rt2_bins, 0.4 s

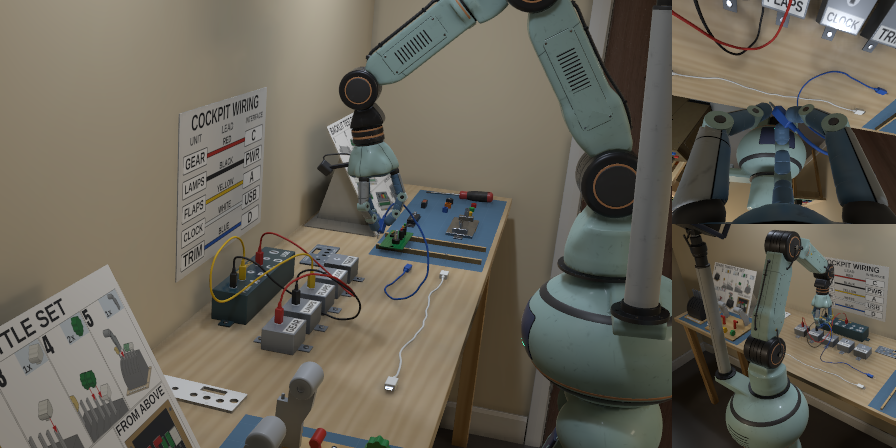R 396 41 191, -23 -3 -97, -28 -96 9, 17, tips 0 -25 147, 12 4 145, -12 4 145. Base. Camera 95 1558 636, 24 -93 -29, -96 -27 7

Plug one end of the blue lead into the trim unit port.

0 168 65 124 74 137 115 252 128 128 128 128 128 128 128 128 128 128 128 128
